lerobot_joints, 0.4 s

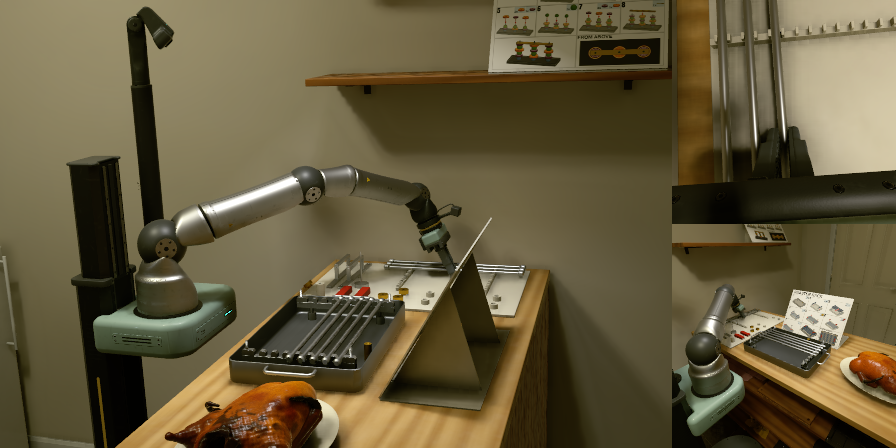R joints -39 70 22 41 -45 58 64, 635 518 27, 43 0 -90, 0 -100 0, 9. Torso joints 497. Base. Camera 1052 -1711 690, -31 92 -23, 95 31 -4
{"j1.pos": -38.7, "j2.pos": 69.6, "j3.pos": 21.7, "j4.pos": 41.1, "j5.pos": -45.0, "j6.pos": 58.5, "j7.pos": 63.9, "grip.pos": 8, "t1.pos": 497.3, "forward.pos": 0.0, "left.pos": 0.0, "turn_left.pos": 0.0}

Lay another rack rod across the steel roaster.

{"j1.pos": -37.8, "j2.pos": 63.3, "j3.pos": 22.0, "j4.pos": 44.8, "j5.pos": -43.3, "j6.pos": 61.1, "j7.pos": 63.1, "grip.pos": 0, "t1.pos": 497.4, "forward.pos": 0.0, "left.pos": 0.0, "turn_left.pos": 0.0}
